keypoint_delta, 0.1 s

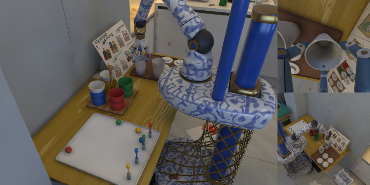R 1 718 1329, 0 100 1, -84 0 55, 81, tips 0 -48 146, 42 24 147, -42 24 147. Base. Camera 1558, -1 60 80, 100 1 0

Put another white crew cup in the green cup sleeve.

R500495500487500508513501492t500502500i497498500m502499500
